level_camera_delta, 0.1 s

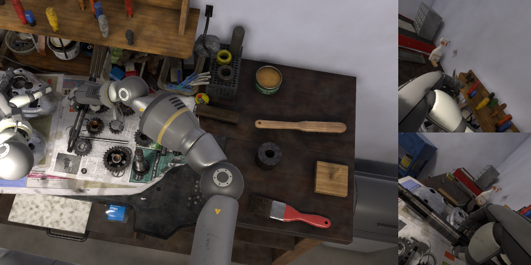R -244 1126 555, -29 96 7, -93 -29 21, 19, tips 13 23 104, 20 54 105, 4 55 105, -8 33 51, -17 32 46. L -309 880 496, 43 28 86, 90 -10 -42, 81, tips 13 10 103, 18 -89 104, 3 -90 105, -11 -90 102, -24 -88 86. Camera 1254, 5 91 40, 100 -6 0

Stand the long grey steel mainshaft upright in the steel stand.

R542478492493512513485t503530487i498485494m500486494r500500501l500501500 L500500500500500500500
